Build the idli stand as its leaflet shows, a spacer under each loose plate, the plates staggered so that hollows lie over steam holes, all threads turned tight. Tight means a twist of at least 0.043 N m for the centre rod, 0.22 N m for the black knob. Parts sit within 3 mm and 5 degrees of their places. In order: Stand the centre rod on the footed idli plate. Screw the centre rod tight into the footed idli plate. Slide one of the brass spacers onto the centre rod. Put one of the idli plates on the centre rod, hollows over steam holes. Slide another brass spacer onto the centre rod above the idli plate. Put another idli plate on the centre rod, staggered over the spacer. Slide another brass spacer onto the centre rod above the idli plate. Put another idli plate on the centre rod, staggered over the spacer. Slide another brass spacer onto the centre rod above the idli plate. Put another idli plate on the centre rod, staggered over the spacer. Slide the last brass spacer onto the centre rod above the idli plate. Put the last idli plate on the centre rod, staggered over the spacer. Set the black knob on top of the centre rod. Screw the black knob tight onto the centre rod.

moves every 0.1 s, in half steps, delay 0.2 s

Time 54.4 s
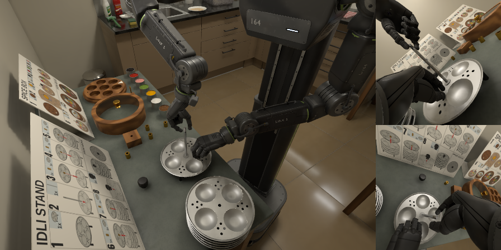C541 R495616377537593498407537505010t513524605i513555605m505538559r492534554l482534546e464528431 L506646375458590489587543522000t513466605i520454605m505453606r492466556l482467550e616599392

R503498493500358500500l500500501e492484519 Lt499515502
R506498494500348500500m500499501l501499503 Lt499516502
R506498494498346501500e493500520
R507500496498344501500e494502517 L503508501
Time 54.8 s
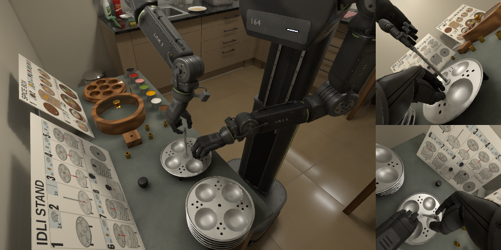C541 R495616377533592520420538453010t513524605i513555605m505537561r492534556l481534548e464525432 L506646375458590489588543522000t513466604i520454605m505453606r492466556l482467550e616599392

R508500498497346499500e495504515
R509500499499344498500e500500500
R510500501499344498500e502492492 L504510500
R508498502497344499500e506492483 Lt499515503
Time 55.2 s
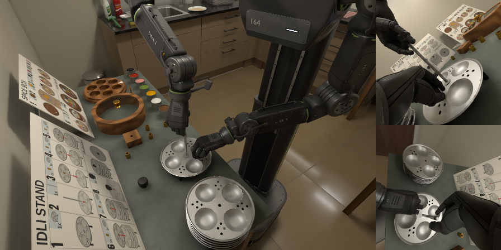C541 R495616377507592538483538409009t513524605i513555605m505537562r492534556l482533550e463524435 L506646375459590489588543522001t513467604i520454605m505453606r492466556l482467550e616599392

R508498502497346499500
R507498503497346499500
R506500506499344498500
R507500508499344498500e508518481
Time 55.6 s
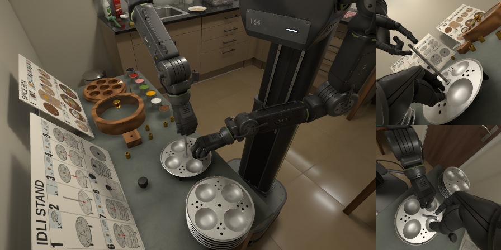C541 R495616377476592530557538428009t513524605i513555605m505537562r492534556l482533550e463523433 L506647375458590489587543522001t513467604i520454605m505453606r492466556l482467550e616599392

R504500507499344498500e511512475
R501498506500344500500
R500498507500344500500
R500500507502344499500e513504471
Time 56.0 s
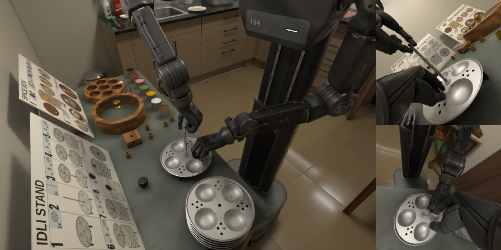C541 R495616377462593502592538495009t513524605i513555605m505537562r492534556l482533550e465526430 L506647375458590489587543522000t513467603i520454605m505453606r492466556l482467550e617599392

R497500507502344499500
R496500505500344500500e512488474 Lt498515504
R493500504500344500500
R493500504500346500500e509480480 Lt498514503
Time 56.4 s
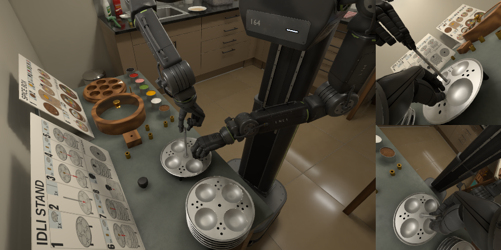C541 R495616377474593473565537567009t513524605i513555605m505537562r492534556l482533550e466527426 L506647375458590489587543523000t513466603i520454605m505453606r492466556l482467550e617599392

R494500501501360502500e509480480 Lt498515502
R496500500501378502500
R497498499501418502500
R498498501500454500500 Lt498516503
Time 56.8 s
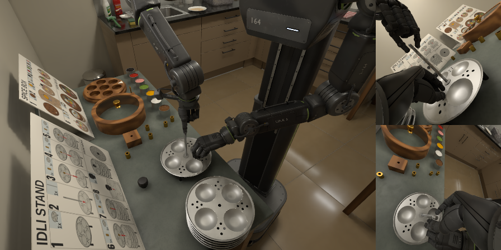C541 R495616377503593463494537593009t513524605i513555605m505537562r492534556l482533550e468524423 L506646375458590489587543522000t513466604i520454605m505453606r492466556l482467550e616598392

R500498500
R500500500500494500500
hold
hold
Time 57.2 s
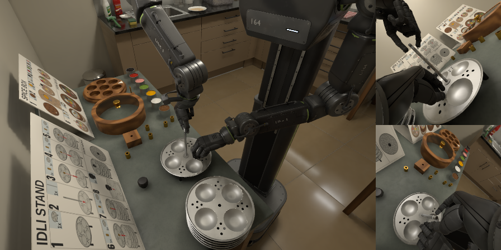C541 R495616377516593466462537585009t513524605i513555605m505537562r492534556l482533550e468523422 L506646375458590489587543523000t513466604i520454605m505453606r492466556l482467550e616599392

Lt498517503
hold
Lt498517502
hold
hold
L503508501
hold
L503510501
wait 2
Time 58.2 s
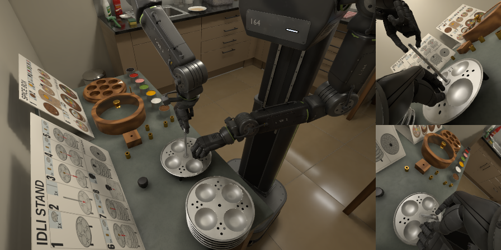C541 R495616377516593467461537584009t513524605i513555605m505537562r492534556l482533550e468523422 L506647375458590489587543522001t513467603i520454605m505453606r492466556l482467550e616599392

Rt500505499i500497500
Rt500507499i500495500
Rt500506500
Rt500504500i501495500
Rt500504500i501495500
Rt500502500i500499500
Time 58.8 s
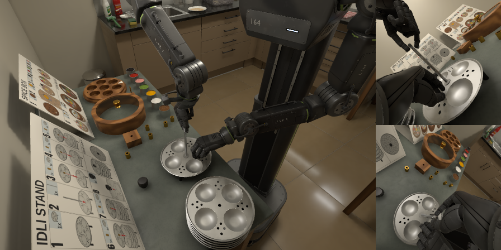C541 R495616377516593467461537584002t513529604i513551605m505537562r492534556l482533550e468523422 L506647375458590489587543522001t513467603i520454605m505453606r492466556l482467550e616599392

Rt500505498i500495498r500500499l500500499
R503500501500506500500t501507497i501493497m500500497r500500497l500500498 Lt499516504
R504500502500528500500t500508497i501492497 Lt499515504
R505498501498560501500i501493498l500500498
R505498501498596501500m500500497r500500498l501500498e495512510
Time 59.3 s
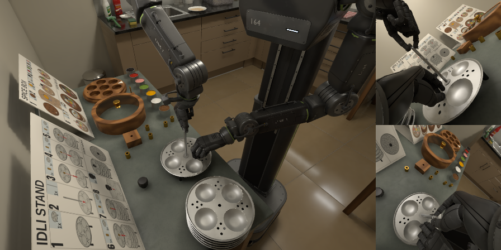C541 R495616377515593467461537585000t513531604i513549605m505537561r492534555l482533549e468523422 L506647375458590489587543522001t513467604i520454605m505453606r492466556l482467550e616599392

R507500500500624500500t501507498r500500498
R509500499500642500500m500500497r500500498l500500498e494518513 L502510499
R510500497499650498500e491512520 Lt499516502
R507498496500654500500m500500498r500501498e491510520
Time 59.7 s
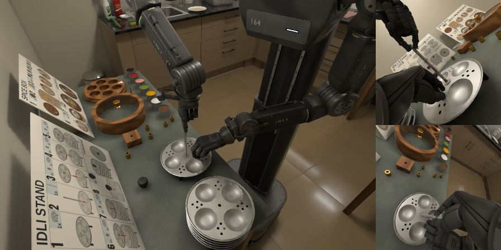C541 R495616377499593462500538593000t511531604i513548605m505537558r492534552l483533547e468525423 L506646375458590489587543522000t513466605i520454605m505453606r492466556l482467550e616599392

R506498494499656498500e487508529
R506500494501654497500l500501499e487504529
R503500493499654498500e486500532
R502500492499654498500
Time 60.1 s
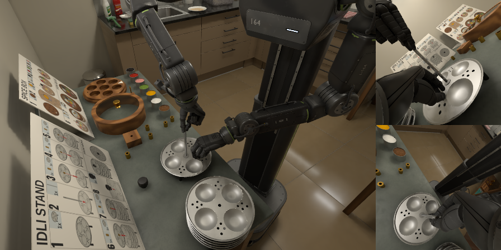C541 R495616377471592475569538562000t512531604i513548605m505537555r492535550l482533545e466527426 L506646375459590489588543523001t513467604i520454605m505453606r492466556l482467550e616599392

R500498493500656500500e490488522
R499498494499656498500 Lt498515503
R497498495499654498500
R497498495499654498500t504508498r500501499e490502530
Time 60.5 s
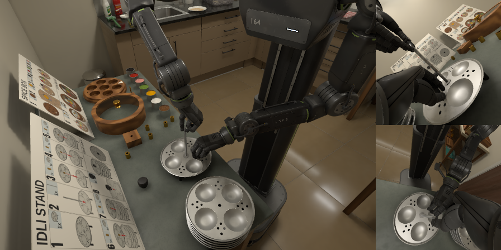C541 R495616377462592505592538489000t512531604i513548605m505537555r492535549l482534545e464526430 L506646375458590489587543522001t513467604i520454605m505453606r492466556l482467550e616598392

R495500496499654498500
R495500499500654500500
R493500500498654501500
R494500501498654501500 L504510500
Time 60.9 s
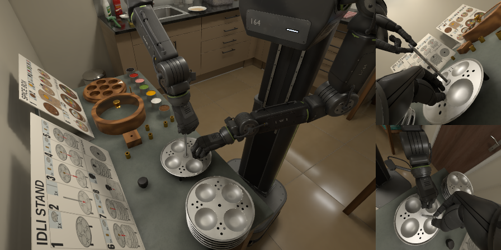C541 R495616377479592532552538424000t512531604i513548605m505537555r492535549l482534545e463526434 L506646375458590489588543523001t513467604i520454605m505453606r492466556l482467550e616599392

R494500501498656501500
R495500503498656501500e500534512
R496500505499656503500e504526495
R497500507501656502500e508516481
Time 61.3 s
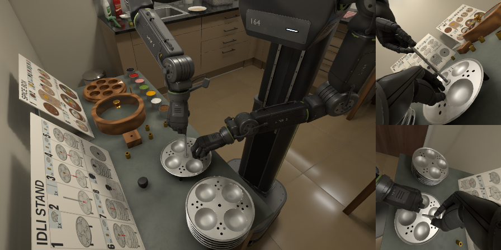C541 R495616377510592537478538410000t512531604i513549605m505537555r492536549l482534545e462530439 L506646375459590489588543522001t513467604i520454605m505453606r492466556l482467550e616599392

R500500507501652502500e509488464
R501500506501640502500e512474453
R501500506502620503500e513460448
R501500506502582503500
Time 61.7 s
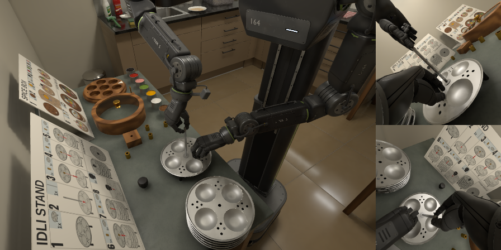C541 R495616377535592517418539458000t512532604i513549605m505537555r492536549l482534545e463533438 L506646375459590489588543522001t513467604i520454605m505453606r492466556l482467550e617599392

R502500503502546503500
Re505492485
hold
Rt502505499i500495499r500500501
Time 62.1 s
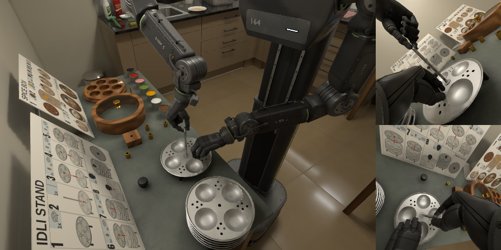C541 R495616377538593497408538506000t513532604i513549605m505537555r492536549l482534545e464529432 L506646375458590489587543522001t513467604i520454605m505453606r492466556l482467550e616599392

Rm500500501
Rt502504499i501497499l500500501
R502500499t500502499i500499499l500500501
Rt500500499i500501500m500500499r500500499l500500499
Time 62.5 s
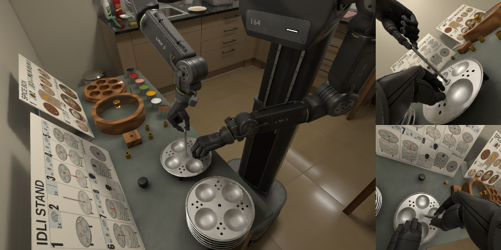C541 R494616377537593496407537509000t513531605i513549606m505537556r492536550l482534545e465528430 L506646375458590489587543522001t513467604i520454605m505453606r492466556l482467550e616599392

Rt500499500i500501500m500500499l500500499
Rt501498500i500502500 Lt498516503
Rt501498500i500503500
Rt500495500i499506500m500500501r500500501l500500501
Rm500499503r500498503
Ri500502500m500498504
Rr500498503l501498503 Lt498516502
